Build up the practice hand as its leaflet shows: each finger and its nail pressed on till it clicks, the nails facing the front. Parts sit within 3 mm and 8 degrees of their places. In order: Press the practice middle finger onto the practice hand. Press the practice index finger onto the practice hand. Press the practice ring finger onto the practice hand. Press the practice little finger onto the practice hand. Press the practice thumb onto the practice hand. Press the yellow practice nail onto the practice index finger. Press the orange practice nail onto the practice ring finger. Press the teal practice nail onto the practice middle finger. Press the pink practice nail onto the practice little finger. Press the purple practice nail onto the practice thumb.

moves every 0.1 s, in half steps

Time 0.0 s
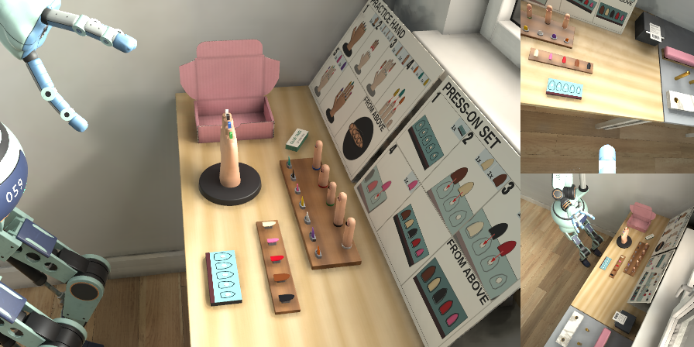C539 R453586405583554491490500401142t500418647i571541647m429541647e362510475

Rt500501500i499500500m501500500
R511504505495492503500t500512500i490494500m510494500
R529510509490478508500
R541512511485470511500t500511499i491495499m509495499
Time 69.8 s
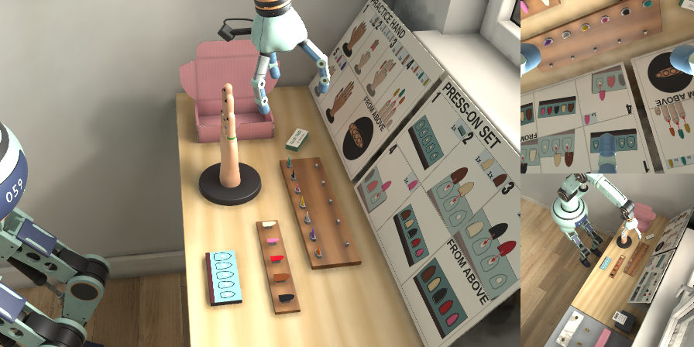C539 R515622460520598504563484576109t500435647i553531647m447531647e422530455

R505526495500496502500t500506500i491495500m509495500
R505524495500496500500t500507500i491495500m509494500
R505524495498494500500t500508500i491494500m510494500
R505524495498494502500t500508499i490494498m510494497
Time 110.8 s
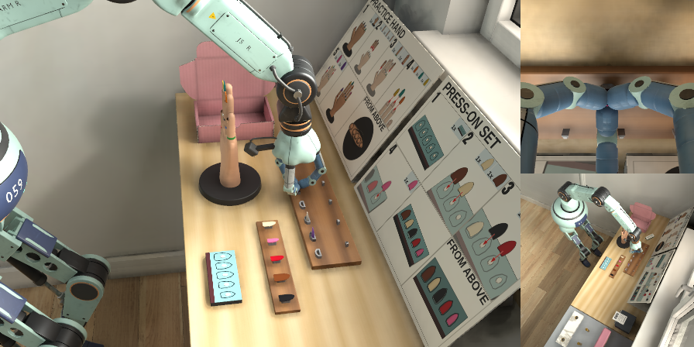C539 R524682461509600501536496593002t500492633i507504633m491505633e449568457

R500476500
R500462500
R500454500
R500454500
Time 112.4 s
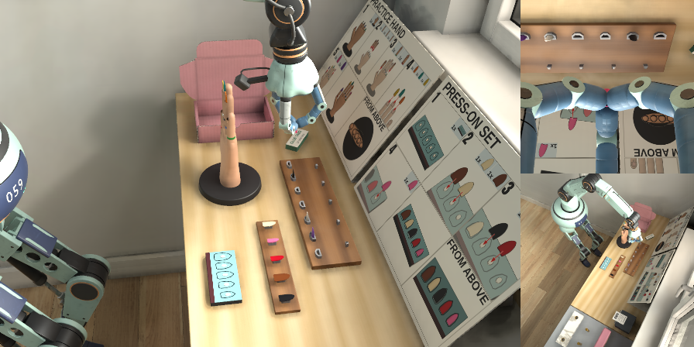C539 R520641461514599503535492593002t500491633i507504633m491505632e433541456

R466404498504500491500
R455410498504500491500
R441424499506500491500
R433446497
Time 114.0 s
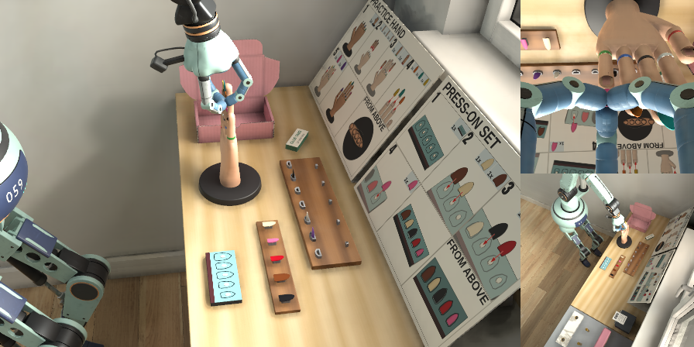C539 R487633461522597507535486593002t500491633i507504633m491505632e405518454

hold
R500504500
R502508500
R502514500
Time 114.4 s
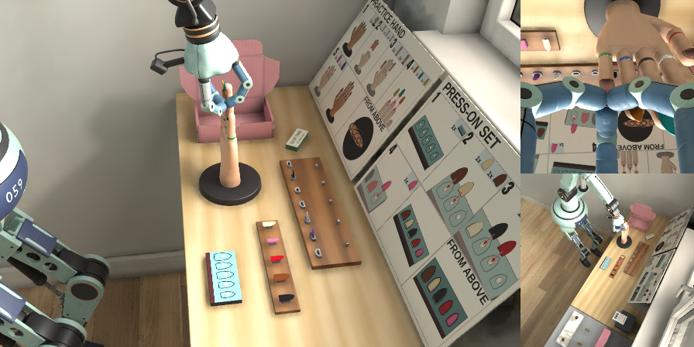C539 R487634461521597507535486593002t500491633i507504633m491505632e406519454

R502518500
R500514500
hold
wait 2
R502500500
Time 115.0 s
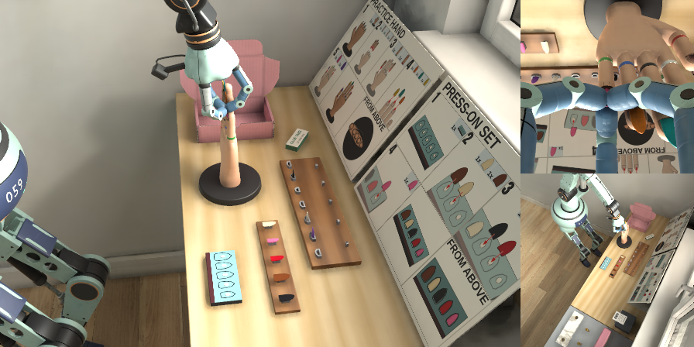C539 R487636461522597507535486593002t500491633i507504633m491505632e407520454

R504504501
R502506500
R500506500i499499499m502500499
Ri499500500m501500500
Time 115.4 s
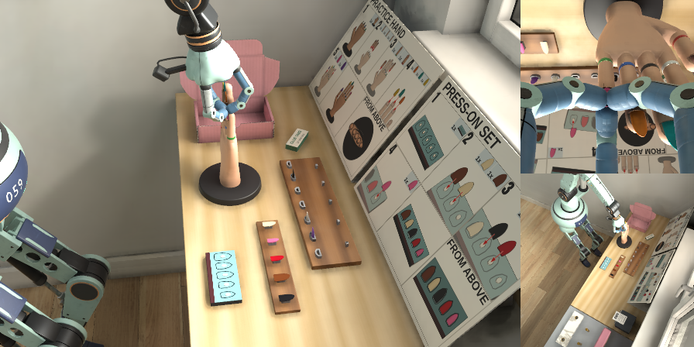C539 R487637461522597507535486593002t500491633i507504633m491505632e408520454

Rt500499500i501501500m499500500
Rt500496500i503502500m497502500
Rt500494500i505503500m495503500
Rt500493500i507504500m493504500
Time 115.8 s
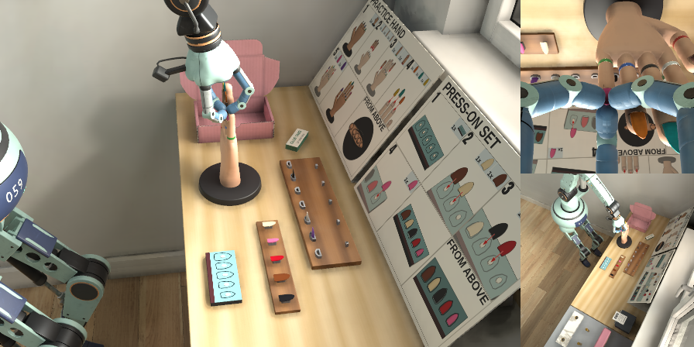C539 R487637461522597507535486593008t500488633i509506633m489506632e408520454

Rm496502500
hold
hold
hold
R500494500
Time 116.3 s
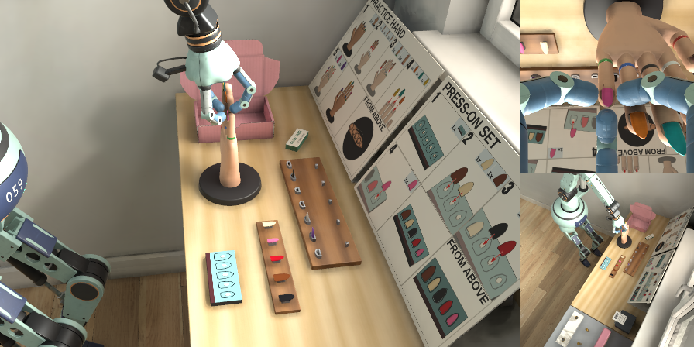C539 R487637461522597507535486593018t500483633i515509633m485508632e408520454

R500490500
R494490501
R488494499
R486498499
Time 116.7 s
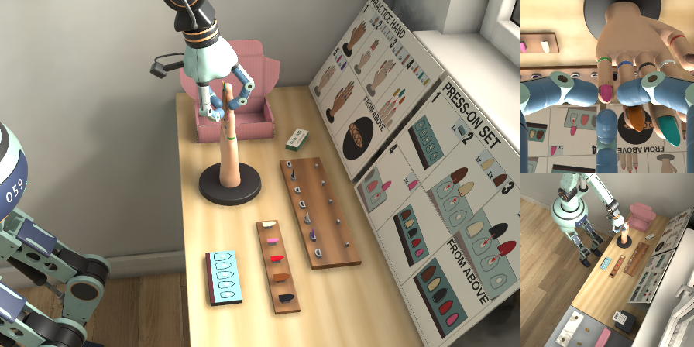C539 R486635461522597507535486593018t500483633i515509633m485508632e406519454

R486504499
R492508498
R498508500
R500510500
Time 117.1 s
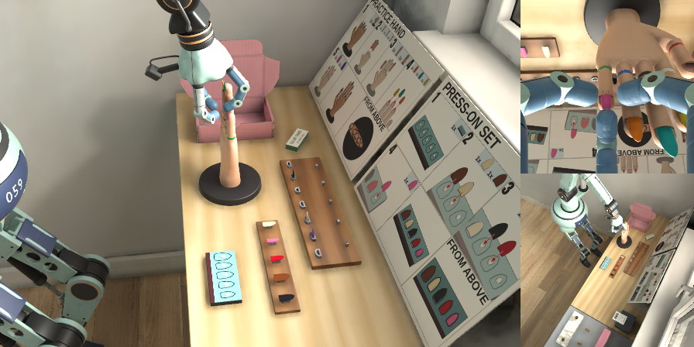C539 R484636461522597507535486593018t500483633i515509633m485508632e406519454

R500508500
R500506500
Rm500501502
R500500500
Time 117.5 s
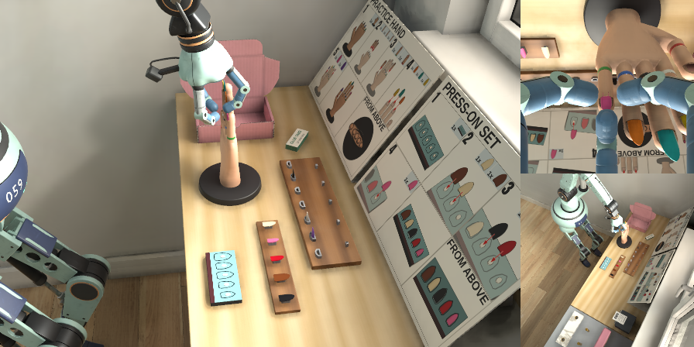C539 R485637461522597507535485593018t500483633i515509633m486508631e406519454

R498492500
R498480500m499501502
R500472500
R500480500m500500499
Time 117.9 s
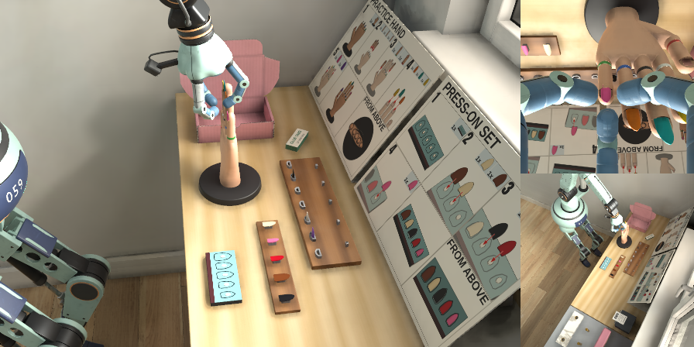C539 R484633461522597507535486593018t500483633i515509633m485509633e404518454

Rm500500499
hold
hold
R500474500
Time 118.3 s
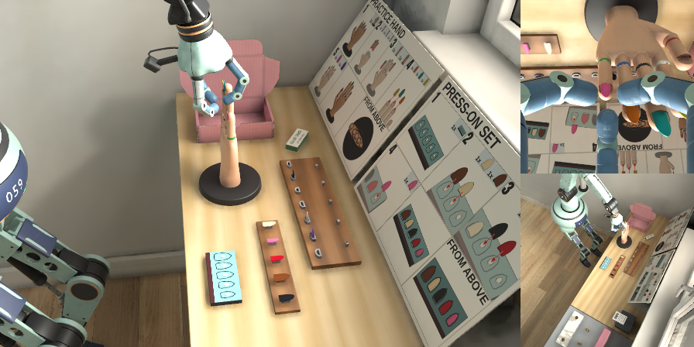C539 R484632461521597507535486593018t500483633i515509633m485509632e403517454

R504448499
R519442488
R541454472
R565480455
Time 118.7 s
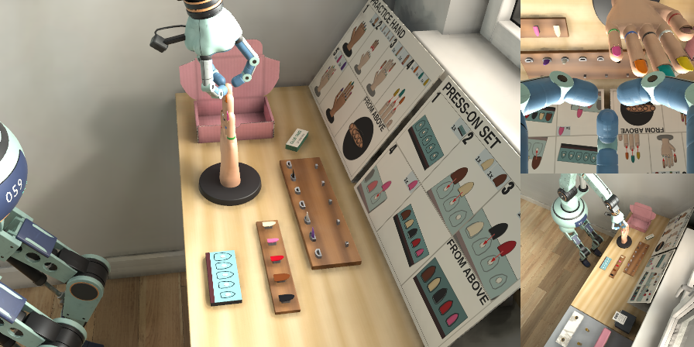C539 R490621456522597507535486593018t500483633i515509633m485509632e401516453

R581504442
R583528441
R578546444498500502500
R569566450497500503500
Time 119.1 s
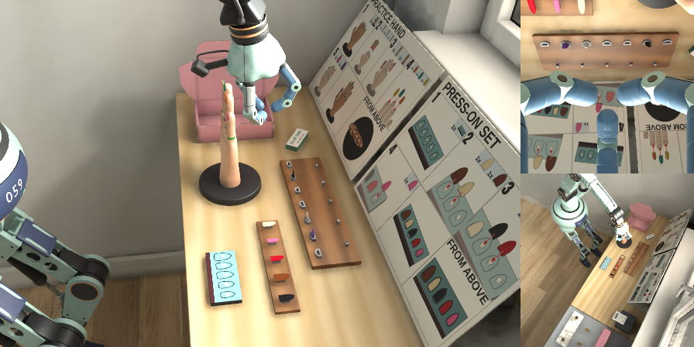C539 R508628444520598507535487593018t500483633i515509633m485509632e417526449

R559578458497500505500
R553588463494500507500
R549592466494500507500
R547596465497500505500
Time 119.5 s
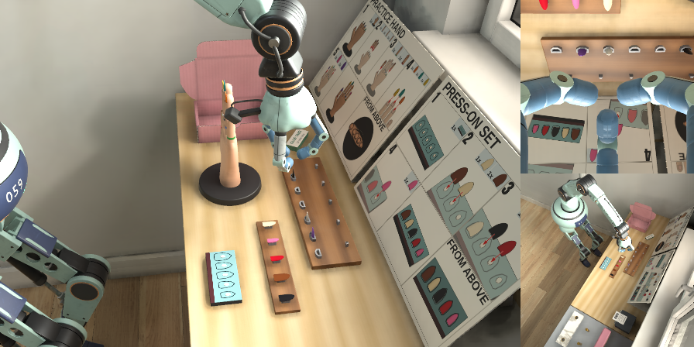C539 R519647435513599504535492593018t500483633i515509633m485509632e433542445

R544592467497500505500
R541586472495502505500
R536582477495502505500
R526570483497500503500
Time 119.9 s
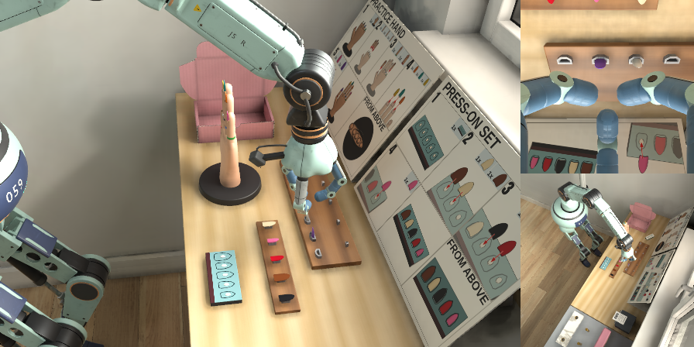C539 R527665429508600501536496593018t500483633i515509633m485509632e445561442

R517560489
R509554496
R506550499
R504530501
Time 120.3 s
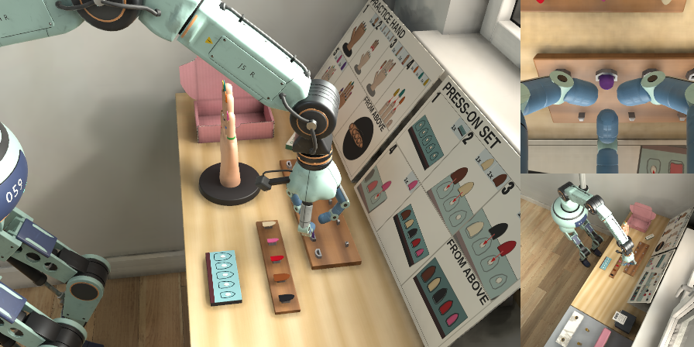C539 R529676428508600501536496593018t500483633i515509633m485509632e449572441

R502510500
hold
R498500500
hold
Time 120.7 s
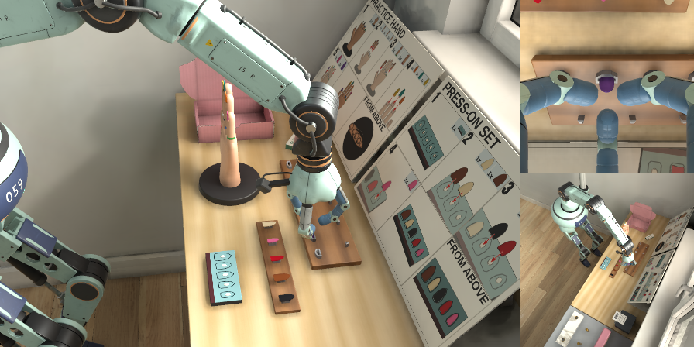C539 R529677428508600501536496593018t500483633i515509633m485509632e450573441

R500502500
R500510500
R498518498
R498520498
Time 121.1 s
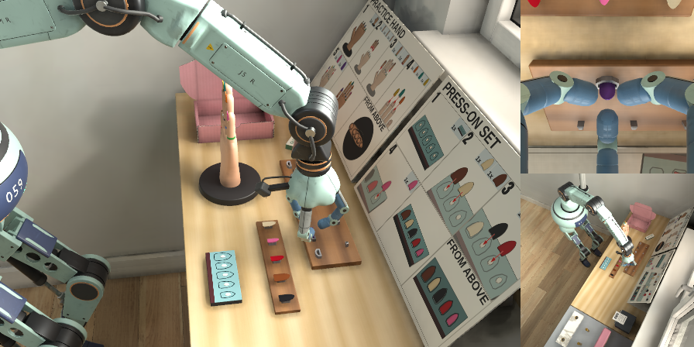C539 R529679428508600501536496593018t500483633i515509633m485509632e450574441

R500516500
R500508500
hold
hold
Rt500505500i495497499m504497500
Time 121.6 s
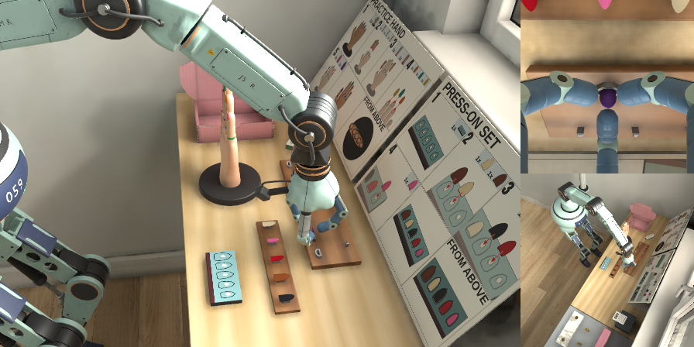C539 R529681428508600501536496593018t500483633i515509633m485509632e450575440

hold
Rt500505500m504497500
Rt500505500i496497500m504498500
Rt500504500i496497500m504498500
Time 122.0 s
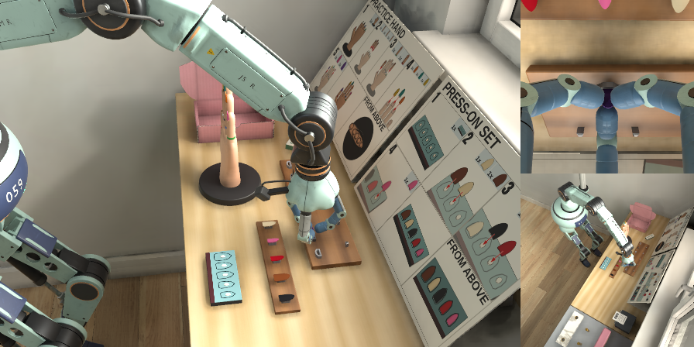C539 R529681428508600501536496593007t500489633i510506632m489506633e450575440

Rt500505500m504498500
Rt500505500i496498500m502499500
Rt500501499i498499499m502499499
Rm501499498
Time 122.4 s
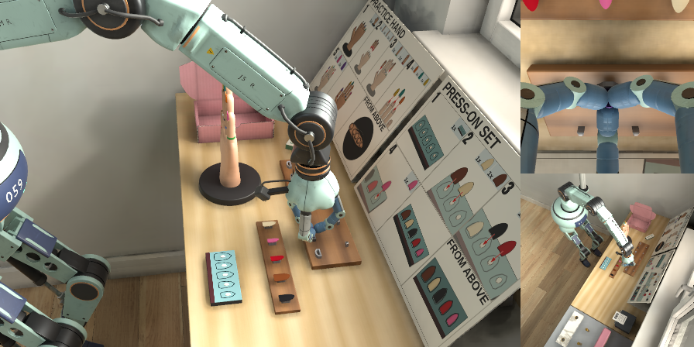C539 R529681428508600501536496593003t500492634i508505634m491506634e450575440

R502496500
R502484500i498500498
R500468500
R500456500
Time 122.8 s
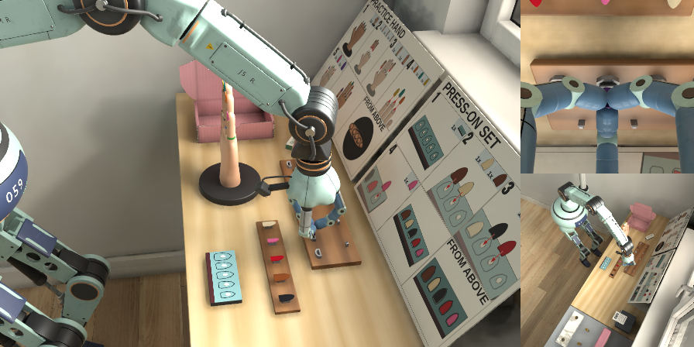C539 R529677428509600501536496593003t500491633i508504633m491505633e450573441

R500454500i499500499
R500454500
R500474500
R500492500
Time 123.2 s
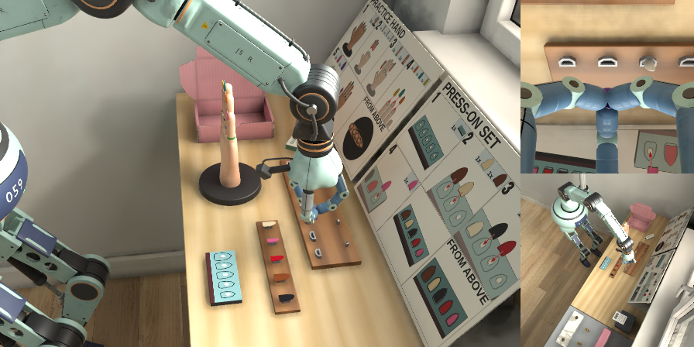C539 R529668428509600501536496593003t500491633i508504632m491505633e448567441

hold
hold
R492474510
R483444523500498498500
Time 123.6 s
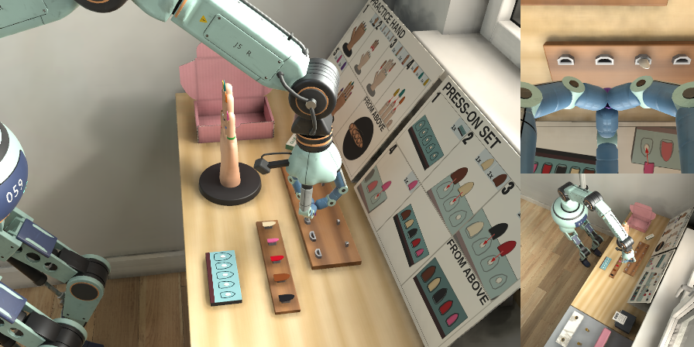C539 R528665430509600501536496593003t500491633i508504632m491505633e447565441

R472420533501496496500
R467410538501496494500
R466402542501496494500
R466402542501496496500
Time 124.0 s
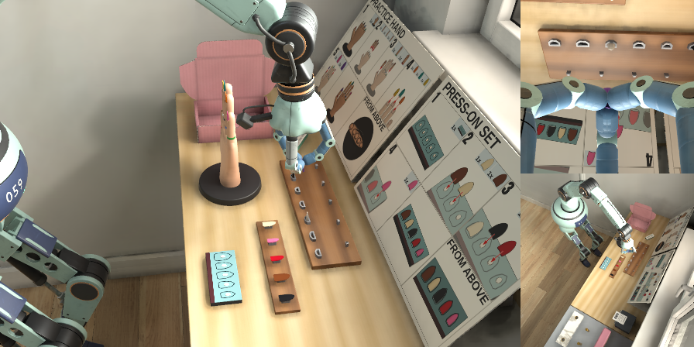C539 R522648437513599502533494594003t500491633i508504632m491505633e437547446

R467402540503496497500
R466404542503496497500
R462408549501496496500
R457418554501496496500
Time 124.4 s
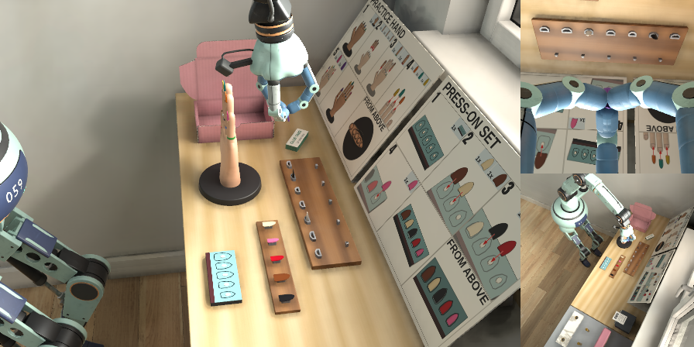C539 R514627446517599503530492595003t500491633i508504632m491505632e424532450

R452436557
R450456558
R451474561
R449486562
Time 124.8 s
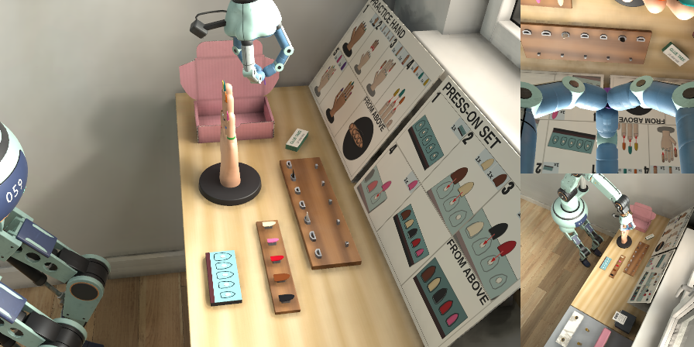C539 R502616461518598504529491595003t500491633i508504632m491505632e412523455

R449494562
R449498564
R447500564
R447500562
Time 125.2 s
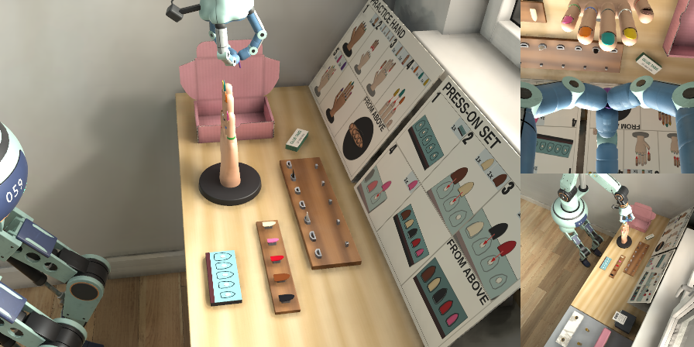C539 R492616474518598504529491595003t500491633i508504632m491505632e404518458

R450506558
R457516554
R472534535
R489550514
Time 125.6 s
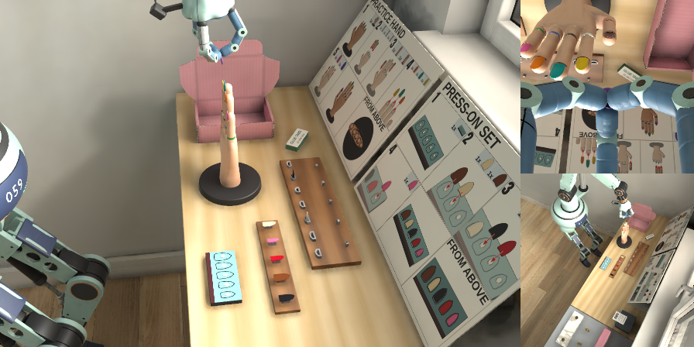C539 R483620484518598504529491595003t500491633i508504632m491505632e400516460

R497558503
R498560500
R498558500
R498560500m501499499
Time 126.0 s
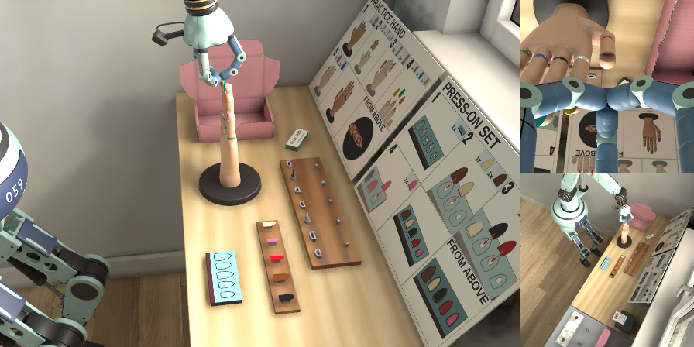C539 R483634485517598504529491595003t500491633i508504632m491505632e406519462

R500556500
R500550500
R500530500
hold
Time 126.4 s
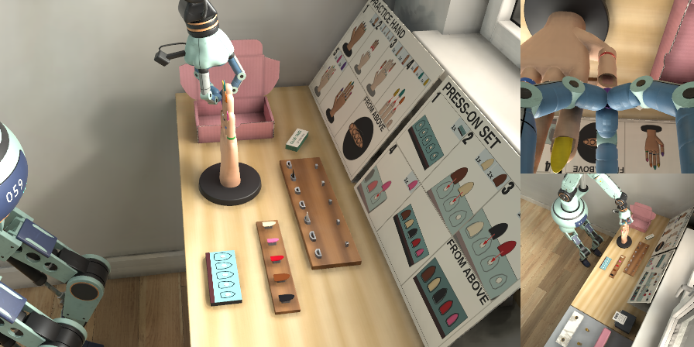C539 R483643485517598504529491595003t500491633i508504632m491505632e412523463

R500500500500500498500
hold
hold
R500504498
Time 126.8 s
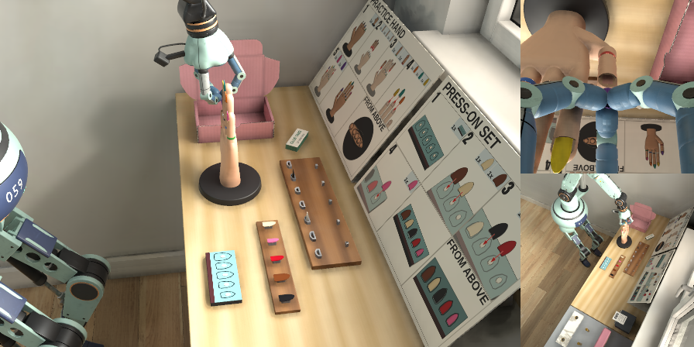C539 R483643485518598504529491595003t500491633i508504632m491505632e411522463

R498508498
R498514500
R500518500
hold
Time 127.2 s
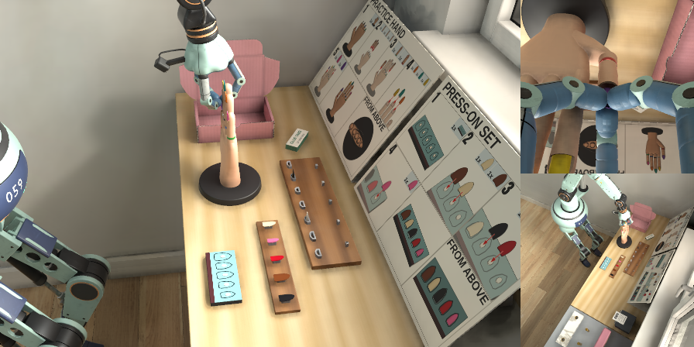C539 R483646485518598504529491595003t500491633i508504632m491505632e413523464

R500504500
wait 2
R502502500
R502506500
R502508500
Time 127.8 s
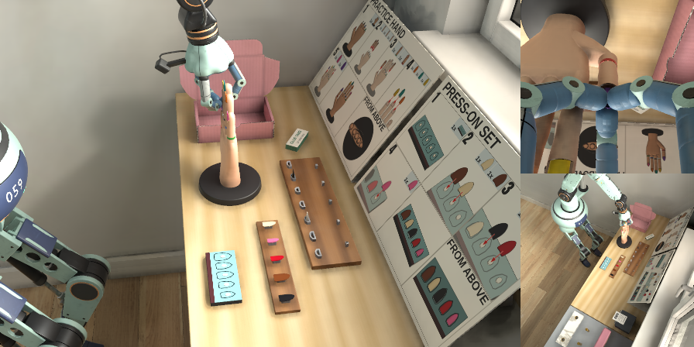C539 R483647485518598504529491595003t500491633i508504632m491505632e414524464

R502508500m501499500
R500506500i499500500
Rt500499500i501501500m499501500
Rt500496500i503502500m497502500
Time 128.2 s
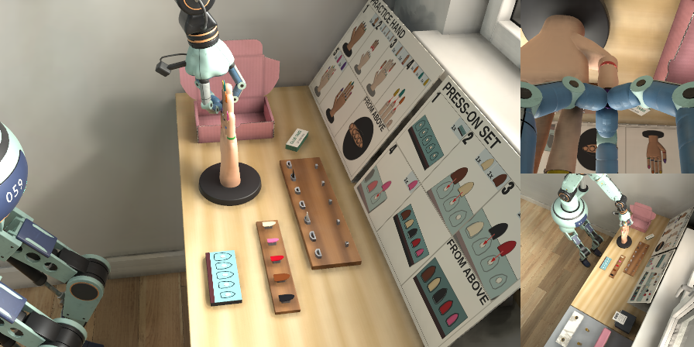C539 R483648485518598504529491595003t500491633i508505633m491505633e414525464

Rt500494500i505503500m495503500
Rt500493500i506503500m494503500
hold
Rm499501500
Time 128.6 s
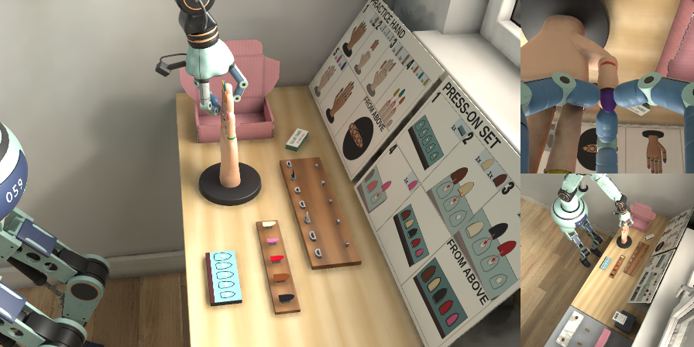C539 R483648485518598504529491595016t500484633i513508632m485508633e414525464

Ri501501500
hold
hold
R500490500
R500480500
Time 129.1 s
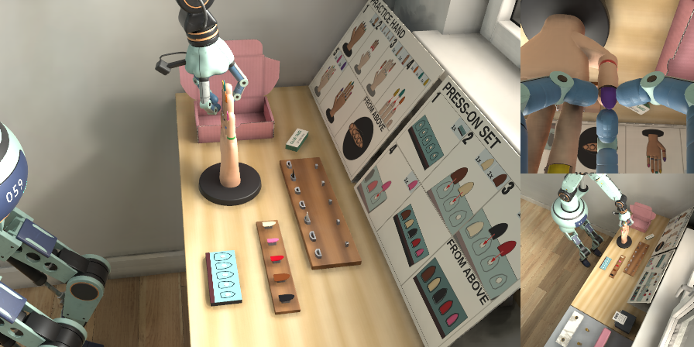C539 R483647485518598504529491595018t500483633i514508632m485508633e414524464

R494484501
R488492499
R486498497
R486504497
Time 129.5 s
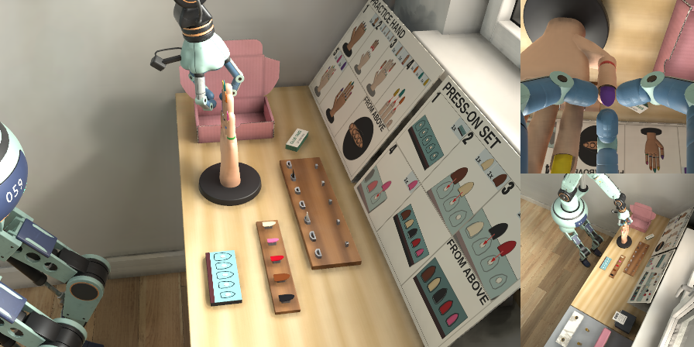C539 R481645484518598504529491595018t500483633i514508632m485508633e411522463

R490508498
R496508501
R502508500
R502508500
